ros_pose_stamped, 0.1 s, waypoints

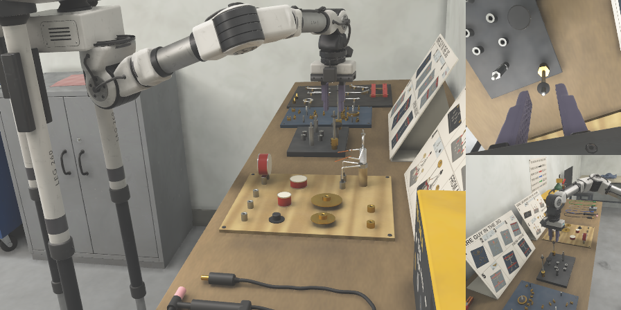R 739 261 130, 0 1 -100, 99 -16 0, 30. Base. Camera 854 -1147 521, -26 90 -34, 97 25 -8
pose: {position: {x: 0.7388, y: 0.2607, z: 0.1301}, orientation: {x: -0.760, y: -0.650, z: -0.001, w: 0.004}}
gripper: {position: 0.0296}
base: {forward: 0.0000, left: 0.0000, turn_left: 0.000}

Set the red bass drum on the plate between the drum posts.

pose: {position: {x: 0.7233, y: 0.2382, z: 0.1527}, orientation: {x: -0.538, y: -0.843, z: -0.014, w: -0.013}}
gripper: {position: 0.0686}
base: {forward: -0.0006, left: 0.0001, turn_left: 0.000}
